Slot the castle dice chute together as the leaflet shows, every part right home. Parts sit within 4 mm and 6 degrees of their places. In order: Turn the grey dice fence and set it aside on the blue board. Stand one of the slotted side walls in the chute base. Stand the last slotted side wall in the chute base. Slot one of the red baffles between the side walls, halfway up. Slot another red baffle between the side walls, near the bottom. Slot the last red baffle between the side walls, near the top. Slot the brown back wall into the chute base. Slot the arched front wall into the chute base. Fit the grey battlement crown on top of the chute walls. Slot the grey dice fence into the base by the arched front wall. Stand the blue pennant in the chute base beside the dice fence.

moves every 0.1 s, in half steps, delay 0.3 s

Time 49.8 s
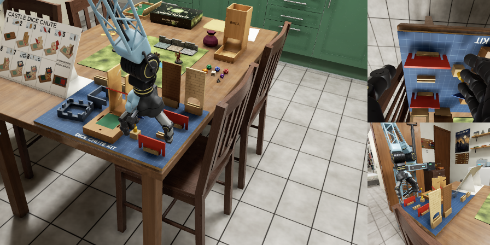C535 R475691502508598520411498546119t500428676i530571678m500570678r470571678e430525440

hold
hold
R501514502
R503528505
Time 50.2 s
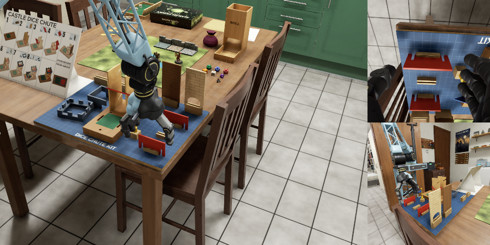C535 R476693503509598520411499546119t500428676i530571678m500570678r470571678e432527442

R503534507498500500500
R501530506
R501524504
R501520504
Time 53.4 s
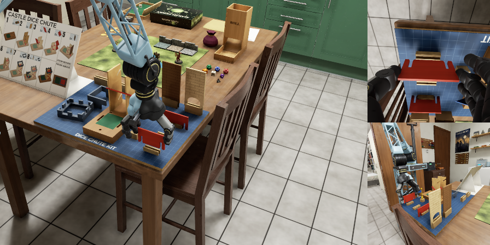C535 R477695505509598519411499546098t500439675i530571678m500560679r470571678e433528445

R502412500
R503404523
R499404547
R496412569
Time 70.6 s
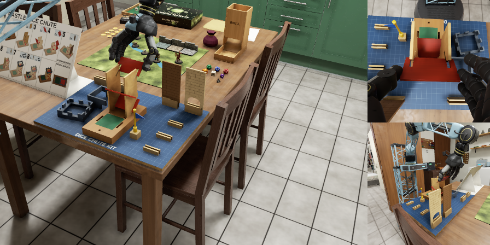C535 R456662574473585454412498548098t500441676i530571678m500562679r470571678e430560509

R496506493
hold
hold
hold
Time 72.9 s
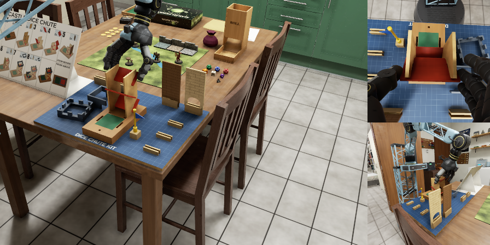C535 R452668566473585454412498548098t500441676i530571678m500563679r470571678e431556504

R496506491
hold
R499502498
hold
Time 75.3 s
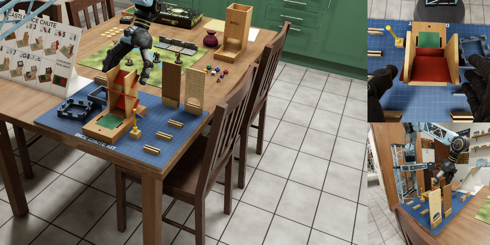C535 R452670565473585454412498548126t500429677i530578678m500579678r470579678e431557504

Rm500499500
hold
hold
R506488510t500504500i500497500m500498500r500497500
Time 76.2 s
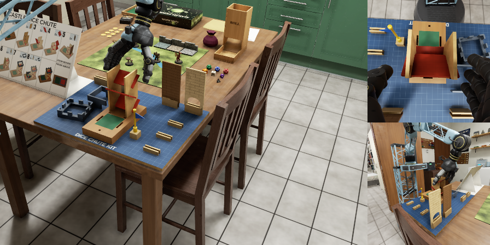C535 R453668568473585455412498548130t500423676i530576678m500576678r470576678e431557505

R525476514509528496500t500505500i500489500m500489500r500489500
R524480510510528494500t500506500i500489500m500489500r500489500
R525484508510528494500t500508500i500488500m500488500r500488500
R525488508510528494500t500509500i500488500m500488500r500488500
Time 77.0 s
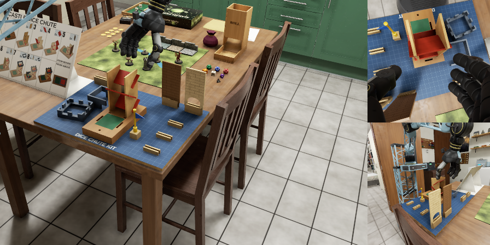C535 R463657576467590472430497571087t500439676i530549678m500549678r470549678e432555501

R537490507511546486500t500510500i500488500m500488500r500488500
R538492503510546486500t500512500i500494500m500495500r500494500
R536494502508546485500t500512500i500495500m500495500r500495500
R536496504508546485500t500512500i500496500m500496500r500496500
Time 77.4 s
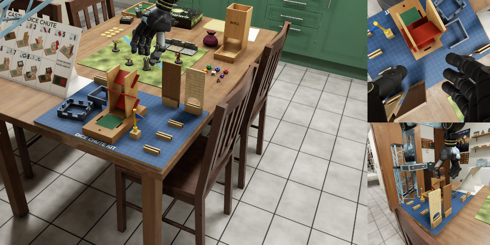C535 R470654578467594488453495588063t500449676i530536678m500535678r470536678e434551495

R536500502506546483500t500512500
R536502502504544482500t500503499i500497499m500498499r500497499
R534506504502544482500t500511496i500493498m500493498r500493498
R534510504502546482500t500503500i500499500m500499500r500499500
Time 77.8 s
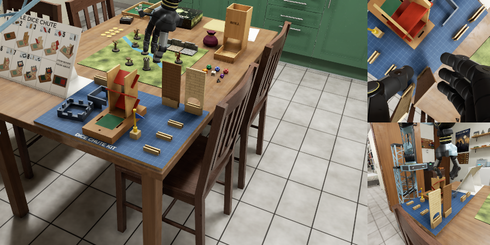C535 R478653579476597503486493599042t500462676i530528678m500528678r470528678e432544490

R532514504500544484500t500502500
R532520504498542483500t500508498i500497499m500497499r500497499
R525522506497534485500t500500501i500502500m500502500r500502500
R515522506498526489500t500501501
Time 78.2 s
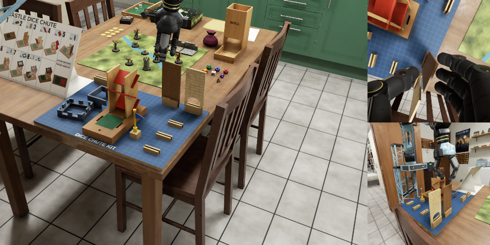C535 R487655580491599511519490598028t500471674i530523677m500522677r470523677e428539490

R509524504499518494500i500503501r500503501
R505528503499510496500
R502518500
hold
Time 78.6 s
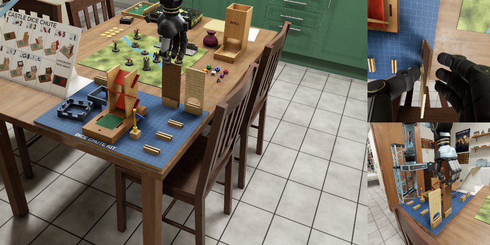C535 R493659581503599511543489590028t500473675i530524677m500524677r470524677e424538495

hold
hold
R499508504t500502500i500498500m500499500r500498500
R499512504t500505500i500495500m500496500r500495500
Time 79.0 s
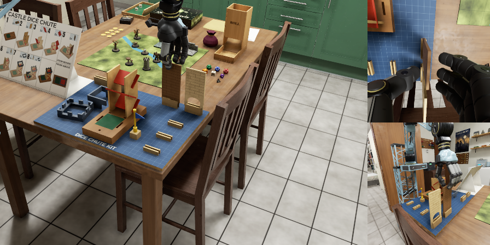C535 R493663581505599510547488588029t500473676i530526678m500525678r470526678e423539497

R499510504t500505500
R500504502t500505500i500495500m500496500r500495500
Rt500505500i500495500m500496500r500495500
Rt500505500i500495500m500496500r500495500
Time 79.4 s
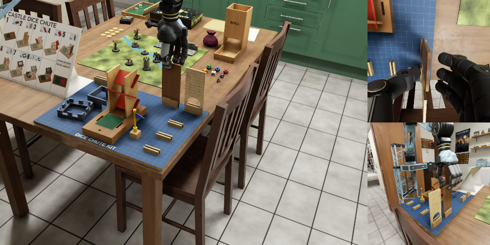C535 R493664582505599510546488588027t500474676i530524678m500524678r470524678e424540498

Rt500505500i500495500m500496500r500495500
Rt500505500i500495500m500496500r500495500
Rt500505500i500495500m500496500r500495500
Rt500505500i500495500m500496500r500495500
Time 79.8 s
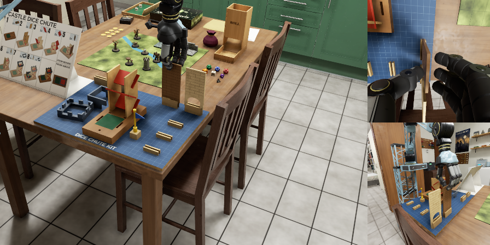C535 R493665582505599510546488588016t500480676i530518678m500519678r470518678e424541498

Rt500505500i500495500m500496500r500495500
Rt500500499i500499500m500496501r500498500
Rt500499500m500496501r500500499
R500498500m500495500r500500499
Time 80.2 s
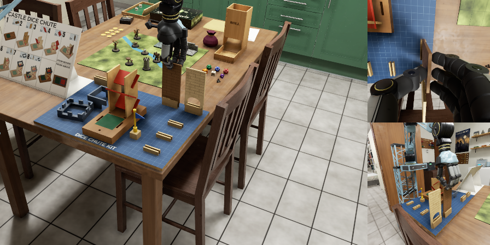C535 R493665582505599510546488588006t500485676i530513678m500515678r470513678e424541498

R500488500t500506498i500496499m500497499r500496499
R500474500t500517493i500491496m500493496r500490497
R500462500t500526487i500486494m500488494r500486495
R500456498t500529484i500485493m500486493r500485493
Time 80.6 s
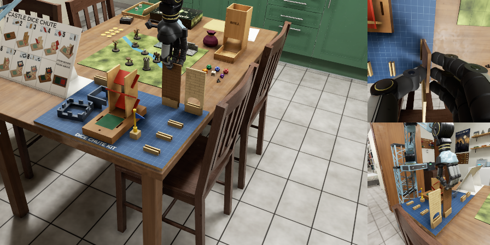C535 R493665582505599510546488588004t500484676i530512678m500511679r470512678e424541498

R500460500i500485493m500486493r500485493
R500468500500502500500r500484493
R500484500t500527485e500494492
R500494500
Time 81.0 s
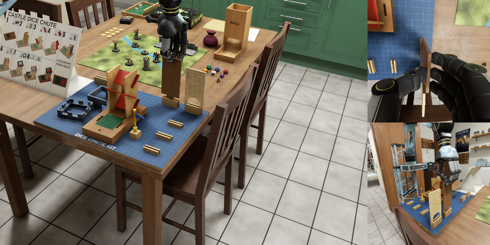C535 R493659582505599510546488588000t500487676i530510678m500510678r470510678e422538496

hold
hold
R480494497
R456488494
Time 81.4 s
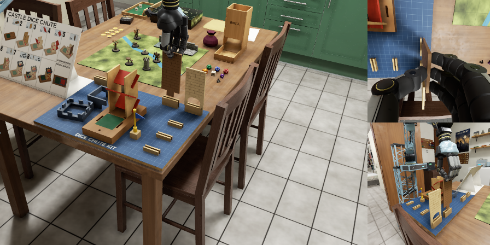C535 R493653582506599510547488587000t500487675i530510678m500510678r470510678e421536495

R426480491
R407480486
R395484483
R392490478498498500500
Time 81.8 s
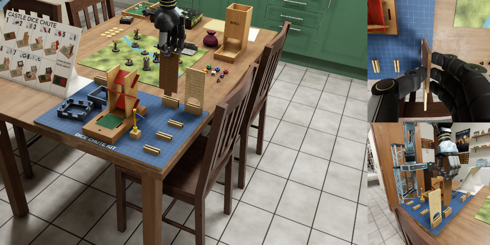C535 R491653581505599511547488587000t500487675i530510678m500510678r470510678e419533494

R399500474
R414510471496498499500
R443518472
R468522480
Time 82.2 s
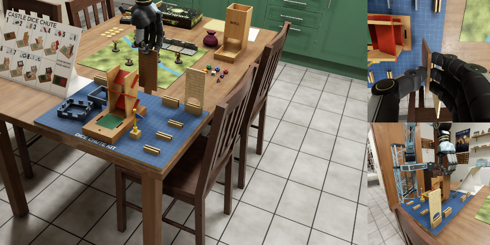C535 R468649578506599511547488588000t500487675i530510678m500510678r470510678e406520490

R487522485
R495518486
R496510493
hold
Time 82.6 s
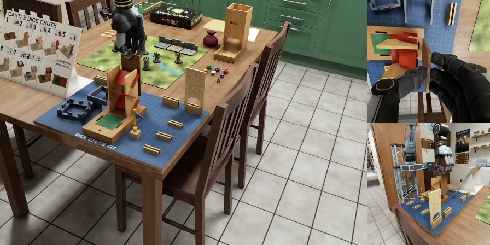C535 R454653572507599509546488588000t500487675i530510678m500510678r470510678e399514489

R500500500
hold
hold
R499500498
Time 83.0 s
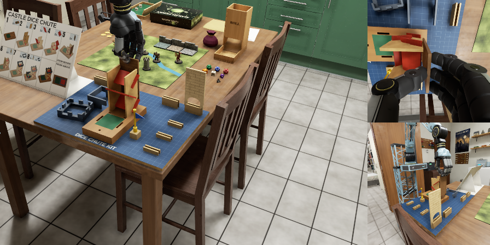C535 R453655570507599509546489588000t500487675i530510678m500510678r470510678e399515489

R497504495
R497506495
R499508498
R499508498
R500510498
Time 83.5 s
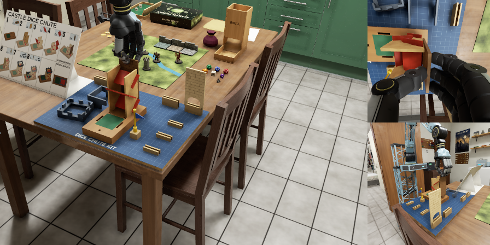C535 R453656570507599509546489588000t500487675i530510678m500510678r470510678e399515488

R500510500
R500512500
R498512500502500500500
R499512498
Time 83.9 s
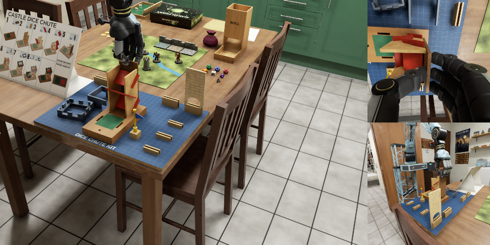C535 R453658569507599509546489588000t500487675i530510677m500510678r470510678e400515489

R500512498
R500512500
R500512500i500485494m500486494r500483492
R500512500
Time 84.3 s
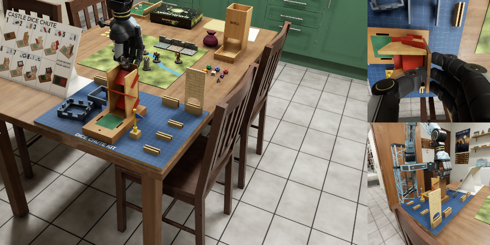C535 R453660569506599510546488588000t500487675i530510677m500510678r470510678e401516489

R500512500
R500512500
hold
hold
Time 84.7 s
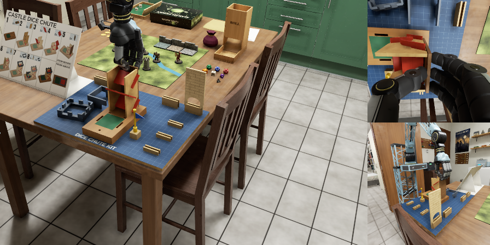C535 R453663569506599510546488588000t500487675i530510678m500510678r470509678e402517490

Rt500514493i500492497m500493497r500491496
R502500500t500501500i500499500m500499500r500499500
Rt500499500i500501500m500501500r500501500
hold
Rt500500499i500501500m500501500r500501500
R500498500t500500499i500501500m500501500r500501500
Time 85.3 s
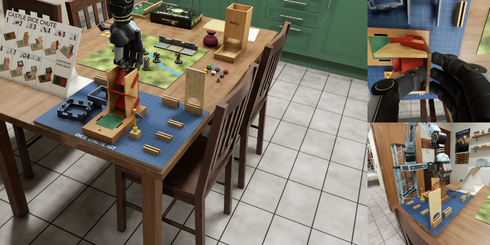C535 R453663569506599510546488588001t500486676i530510678m500510678r470510678e402517491

R500482500t500496500i500505500m500505500r500505500
R502464500500498500500t500491500i500510500m500510500r500510500
R513446499500488500500t500487500i500512500m500512500r500512500
R527438498500478502500t500487500i500512500m500512500r500513500
R552448498498462501500t500488500i500512500m500512500r500512500
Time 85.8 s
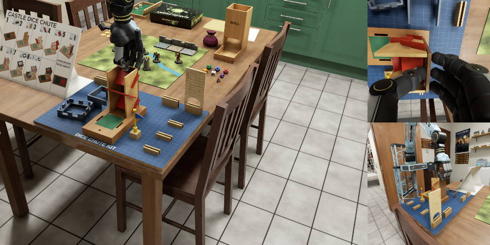C535 R453662569506599510546488588006t500484675i530513678m500513678r470513678e401517490

R574466499498448501500t500488500i500512500m500512500r500512500e558526471
R586482500496442501500t500488500i500512500m500512500r500512500e572540476
R591490499496442501500t500488500i500512500m500512500r500512500
R586496500496442499500t500488500i500511500m500512500r500512500
